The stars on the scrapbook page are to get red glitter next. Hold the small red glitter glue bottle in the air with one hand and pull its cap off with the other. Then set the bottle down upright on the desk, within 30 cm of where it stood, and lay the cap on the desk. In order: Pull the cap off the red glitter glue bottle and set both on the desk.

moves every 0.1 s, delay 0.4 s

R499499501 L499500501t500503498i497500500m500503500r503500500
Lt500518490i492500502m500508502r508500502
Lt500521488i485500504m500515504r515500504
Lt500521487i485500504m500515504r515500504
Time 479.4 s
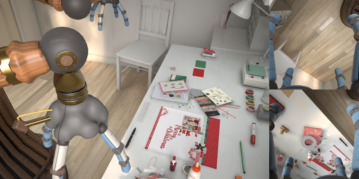C536 R468616339500600500534500594195t500390679i609500679m500609679r391500679e367557315 L464613569500600500466500406195t500610679i610500679m500390679r390500679e444561469

Lt500517487i485500503m500515503r515500503
Lt500512491i484500503m500516503r516500503
Lt500506495i484500502m500516502r516500502
Li484500501m500516501r516500501
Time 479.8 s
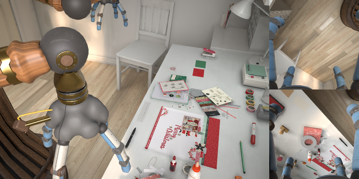C536 R469616339500600500534500594195t500390679i609500679m500609679r391500679e367557315 L464613569500600500466500406195t500631667i597500682m500403682r403500682e444561469

Li484500501m500516501r516500501
Li485500500m500515500r515500500
Li485500499m500515499r515500499
Li485500499m500515499r515500499
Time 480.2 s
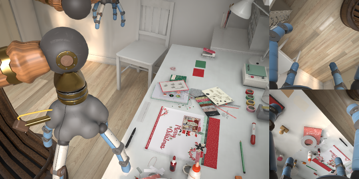C536 R469616339500600500534500594195t500390679i609500679m500609679r391500679e367557315 L464613569500600500466500406195t500642658i578500685m500422685r422500685e444561469

Li485500498m500515498r515500498
Li485500498m500515498r515500498
Li485500497m500515497r515500497
Li488500497m500515497r512500497
